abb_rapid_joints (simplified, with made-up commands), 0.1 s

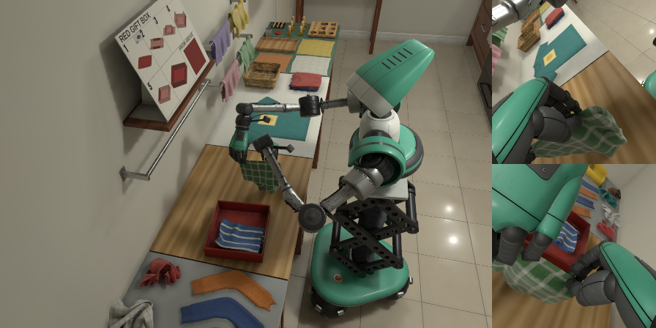R joints 81 -1 -51 52 77 -84 -44, 567 103 208, -1 -2 -100, 3 100 -2, 0, tips 17 46 122, 21 59 126, 5 54 124, -12 51 122, -28 52 109. L joints 63 46 -44 108 97 -86 -36, 439 103 213, 0 0 -100, 0 100 0, 0, tips 16 -45 122, 22 -57 126, 3 -53 124, -12 -50 122, -27 -51 109. Torso joints 256. Base. Camera 195 1247 1303, 22 -70 -68, -97 -25 -6
T_ROB_R: MoveAbsJ [80.9,-1.4,-50.6,52.4,77.3,-83.6,-43.8], v10, fine, tool0;
T_ROB_R: g_MoveTo 0.0;
T_ROB_R: Set_thumb [16.8,46.5,121.5];
T_ROB_R: Set_index [21.1,58.6,125.8];
T_ROB_R: Set_middle [5.0,53.7,124.2];
T_ROB_R: Set_ring [-12.1,50.7,121.9];
T_ROB_R: Set_little [-27.9,52.4,109.0];
T_ROB_L: MoveAbsJ [63.4,46.1,-44.0,108.3,96.6,-85.8,-36.1], v10, fine, tool0;
T_ROB_L: g_MoveTo 0.0;
T_ROB_L: Set_thumb [15.6,-45.5,121.8];
T_ROB_L: Set_index [21.9,-57.1,125.9];
T_ROB_L: Set_middle [2.9,-52.8,124.1];
T_ROB_L: Set_ring [-12.4,-50.0,122.2];
T_ROB_L: Set_little [-27.2,-51.2,109.2];
Set_torso [255.8];
Set_base [0.0,0.0,0.0];

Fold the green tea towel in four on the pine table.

T_ROB_R: MoveAbsJ [82.5,-1.8,-53.7,51.7,79.3,-80.8,-42.0], v150, fine, tool0;
T_ROB_R: Set_thumb [21.3,79.5,100.3];
T_ROB_R: Set_index [19.5,32.8,113.7];
T_ROB_R: Set_middle [5.2,44.2,119.8];
T_ROB_R: Set_ring [-12.1,50.6,121.9];
T_ROB_R: Set_little [-27.8,52.4,109.0];
T_ROB_L: MoveAbsJ [63.5,47.3,-43.7,107.5,98.2,-87.1,-38.5], v100, fine, tool0;
T_ROB_L: Set_thumb [20.9,-79.6,100.0];
T_ROB_L: Set_index [19.0,-32.2,114.1];
T_ROB_L: Set_middle [4.5,-43.3,118.8];
T_ROB_L: Set_ring [-12.4,-50.2,122.0];
T_ROB_L: Set_little [-27.3,-52.0,109.2];
Set_torso [257.1];
Set_base [0.0,-0.2,0.0];
